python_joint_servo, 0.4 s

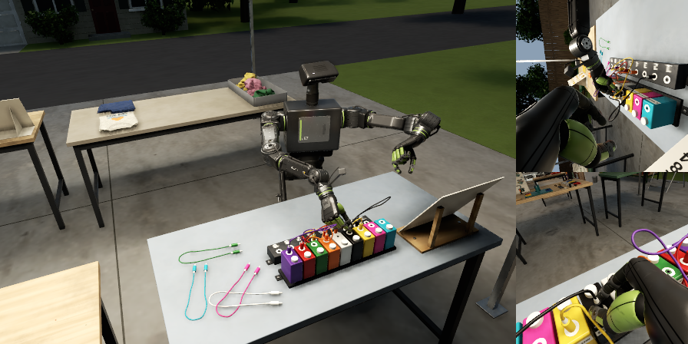R joints 83 7 -78 44 55 -42 86, 761 7 124, 29 63 -72, 91 -42 0, 0, tips 17 36 124, 16 56 126, 6 45 63, -10 43 56, -22 42 51. L joints 95 49 -68 72 113 -66 -90, 631 243 276, 71 -9 -70, 13 99 0, 13, tips 15 -27 124, 15 -67 125, 6 -44 74, -10 -40 66, -22 -39 60. Torso joints 358. Base. Camera 1755 -350 935, -87 3 -49, 5 100 -4
right.servo_j([1.455, 0.126, -1.362, 0.775, 0.951, -0.730, 1.509])
right.gripper.move(0.000)
right.move_thumb(0.017, 0.036, 0.124)
right.move_index(0.016, 0.056, 0.126)
right.move_middle(0.006, 0.045, 0.063)
right.move_ring(-0.010, 0.043, 0.056)
right.move_little(-0.022, 0.042, 0.051)
left.servo_j([1.653, 0.850, -1.188, 1.252, 1.971, -1.155, -1.578])
left.gripper.move(0.013)
left.move_thumb(0.015, -0.027, 0.124)
left.move_index(0.015, -0.067, 0.125)
left.move_middle(0.006, -0.044, 0.074)
left.move_ring(-0.010, -0.040, 0.066)
left.move_little(-0.022, -0.039, 0.060)
torso.move(0.358)
base.move(0.000, 0.000, 0.000)

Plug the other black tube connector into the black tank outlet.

right.servo_j([1.457, 0.122, -1.361, 0.772, 0.956, -0.747, 1.501])
right.move_thumb(0.019, 0.067, 0.109)
right.move_index(0.023, 0.024, 0.109)
right.move_middle(0.006, 0.045, 0.064)
right.move_ring(-0.011, 0.042, 0.057)
right.move_little(-0.021, 0.042, 0.051)
left.servo_j([1.654, 0.851, -1.187, 1.255, 1.970, -1.155, -1.577])
left.move_middle(0.006, -0.044, 0.073)
left.move_little(-0.021, -0.039, 0.059)
